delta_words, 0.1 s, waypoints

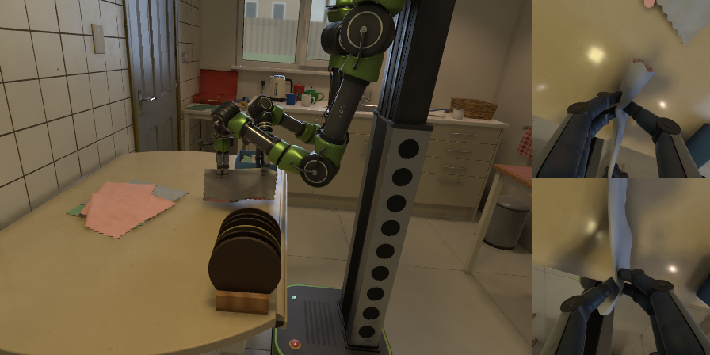R 14 428 1168, 0 100 0, -32 0 95, 0, tips 0 -10 146, 12 4 147, -12 5 147. L -138 428 1120, 0 100 1, -31 -1 95, 0, tips 0 8 145, 12 -5 146, -12 -6 146. Base. Camera 1342, 2 36 93, 100 -6 0

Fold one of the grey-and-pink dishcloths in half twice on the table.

R right 8 up 9 near 30 tipaway 0 open 1t500525486i500481490m500480489 L right 6 up 9 near 30 ccw 1t500477487i500518490m500518491 B501500500
